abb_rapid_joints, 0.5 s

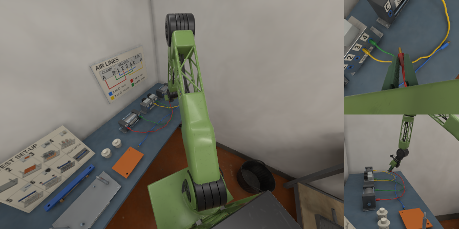R joints 13 49 121 -9 -27 2, 869 -165 120, 60 -6 -80, -10 -100 1, 13. Torso joints 805. Base. Head -23 47. Camera 14 164 877, 63 -27 -73, -39 -92 0
MoveAbsJ [12.8,48.7,120.6,-9.1,-26.7,2.2], vmax, fine, tool0;
g_MoveTo 13.3;
Set_torso [805.3];
Set_base [0.0,0.0,0.0];
Set_head [-23.1,46.7];

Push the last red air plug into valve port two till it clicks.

MoveAbsJ [10.4,50.7,118.4,-45.5,-29.0,12.2], vmax, fine, tool0;
g_MoveTo 0.5;
